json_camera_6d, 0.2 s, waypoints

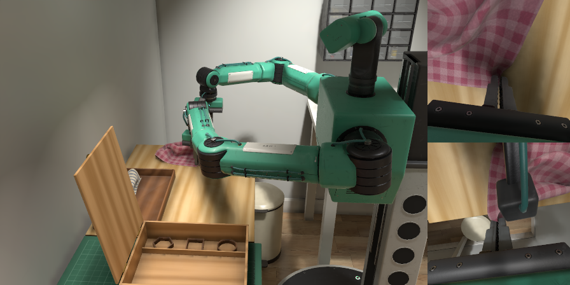R -19 -61 1718, 1 90 44, -100 -2 7, 2. L -57 74 1621, 1 90 44, 96 12 -26, 4. Base. Camera 1575, -2 -90 -44
{"right": {"position": [-0.019, -0.061, 1.718], "rotation": [-0.071, 0.444, -0.893, -0.997, -0.019, 0.070], "gripper": 0.002}, "left": {"position": [-0.057, 0.074, 1.621], "rotation": [0.290, -0.424, 0.858, 0.957, 0.123, -0.263], "gripper": 0.004}, "base": [0.000, 0.000, 0.000]}

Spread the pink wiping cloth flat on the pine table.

{"right": {"position": [-0.019, -0.060, 1.719], "rotation": [-0.073, 0.443, -0.894, -0.997, -0.020, 0.071], "gripper": 0.000}, "left": {"position": [-0.062, 0.075, 1.623], "rotation": [0.289, -0.426, 0.858, 0.957, 0.118, -0.264], "gripper": 0.000}, "base": [0.000, 0.000, 0.000]}
